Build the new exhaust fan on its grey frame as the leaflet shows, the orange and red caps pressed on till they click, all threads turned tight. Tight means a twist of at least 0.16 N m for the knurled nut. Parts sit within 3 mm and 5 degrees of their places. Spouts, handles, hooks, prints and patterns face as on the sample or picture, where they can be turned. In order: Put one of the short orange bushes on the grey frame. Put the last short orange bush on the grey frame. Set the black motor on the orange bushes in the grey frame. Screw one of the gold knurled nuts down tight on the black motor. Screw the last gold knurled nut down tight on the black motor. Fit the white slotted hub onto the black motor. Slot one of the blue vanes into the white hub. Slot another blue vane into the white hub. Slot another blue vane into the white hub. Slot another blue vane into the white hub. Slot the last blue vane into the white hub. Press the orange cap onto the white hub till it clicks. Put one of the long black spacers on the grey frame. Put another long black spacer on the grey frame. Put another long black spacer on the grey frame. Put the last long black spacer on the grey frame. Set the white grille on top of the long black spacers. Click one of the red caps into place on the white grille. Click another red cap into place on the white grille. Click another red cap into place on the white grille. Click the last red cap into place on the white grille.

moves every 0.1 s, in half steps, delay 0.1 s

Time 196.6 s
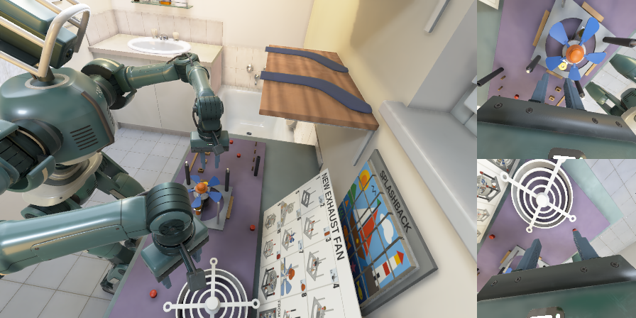C543 R482630297500600500432500427063e410581277 L492636386499600506401500489031e463583451

L580500580532564495500
L584500582531564491500
L589498578529564488500
L591498568529562485500
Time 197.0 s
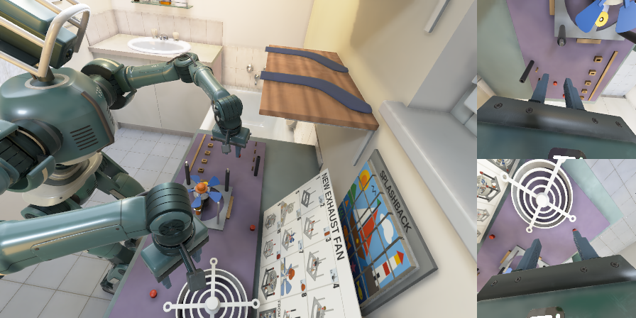C543 R482630297500600500432500427063e410581277 L510636405511596527407500537031e463583451

L596504542526562482500
L599512517522562480500
L573522499516544485500
L542526492508524491500
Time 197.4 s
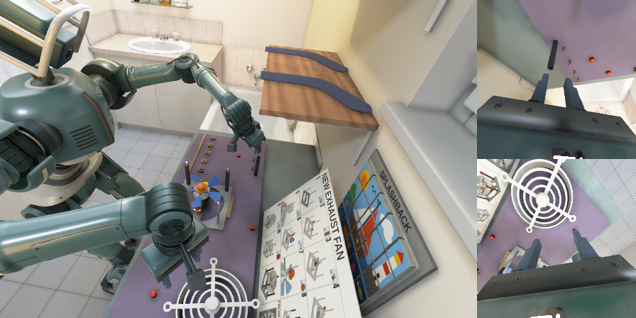C543 R482630297500600500432500427063e410581277 L530638414536587534432500573031e463584452

L517518492502512496500
hold
hold
hold
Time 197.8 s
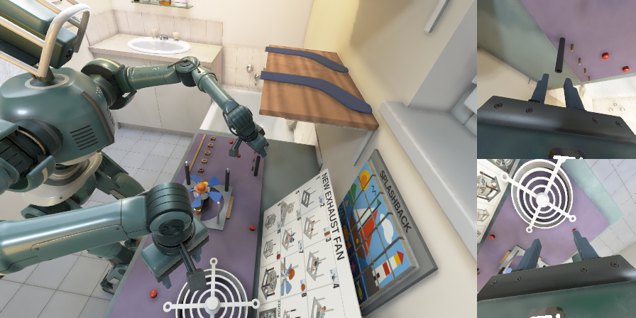C543 R482630297500600500432500427063e410581277 L534641413541585533438500578031e464586451

L502514499
L500530500
L500536500
L500532500500500500469
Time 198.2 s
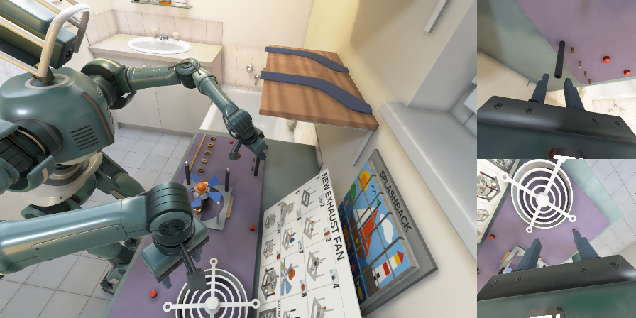C543 R482630297500600500432500427063e410581277 L534645413541585533438500578031e464587451

L499522498
L499510498
hold
hold
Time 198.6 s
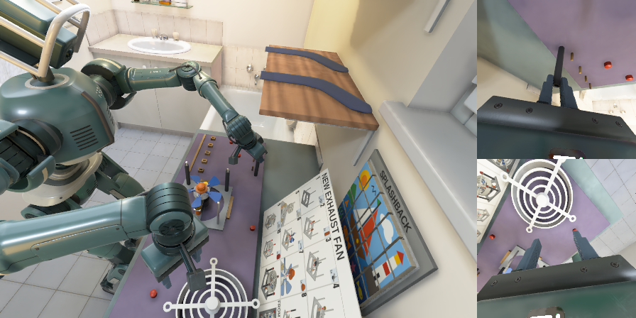C543 R482630297500600500432500427063e410581277 L534649413541585533438500578014e464590451

hold
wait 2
L500484500
L499464498
L494446489500506500500
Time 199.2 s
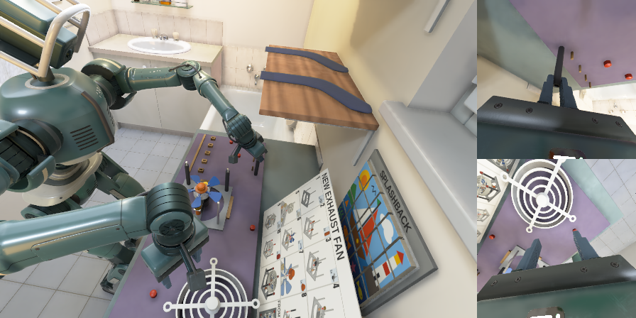C543 R482630297500600500432500427063e410581277 L534645412541585533438500578014e464588451

L486440473502514499500
L471448447502526499500
L459462425500536500500
L455466416500542500500e489468486
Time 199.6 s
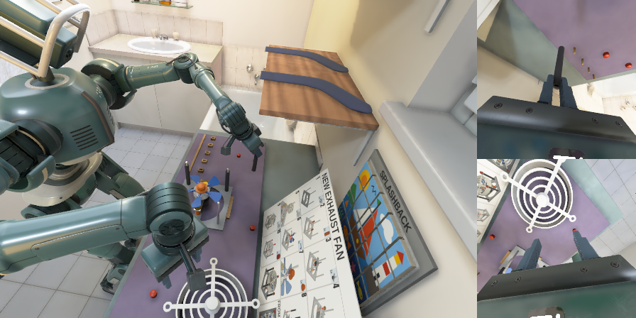C543 R482630297500600500432500427063e410581277 L529635404546585527450500587014e463583450

L456468418500542500500
L454468414500542500500
L455468416498540501500
L454468414498542501500
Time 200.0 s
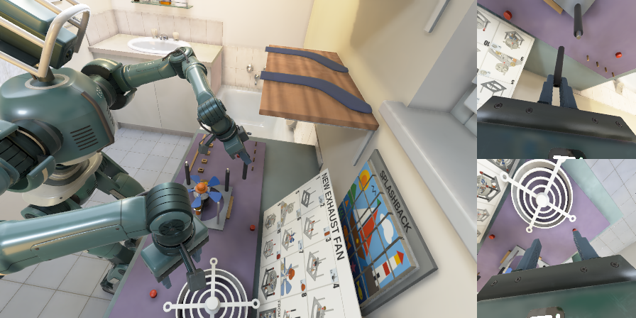C543 R482630297500600500432500427063e410581277 L519628385552585511480500598014e461577447

L455468416500542500500
L454468414500540500500
L453468417500540500500
L453468420500540500500
